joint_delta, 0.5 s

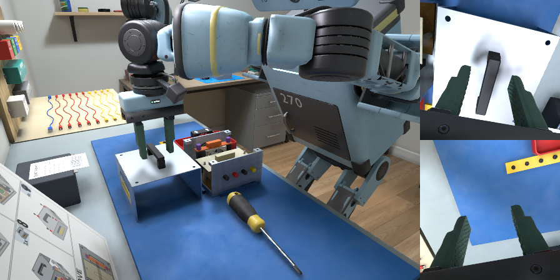R joints 138 38 -87 87 -76 105 -129, 548 -221 200, 0 0 -100, -1 100 0, 50. L joints 137 12 -103 60 -71 90 -44, 627 93 127, 0 0 -100, 100 1 0, 46. Torso joints 358. Base. Camera 768 583 365, -44 -80 -40, -88 48 -1

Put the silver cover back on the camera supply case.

L490504497508493488504500 B500500500
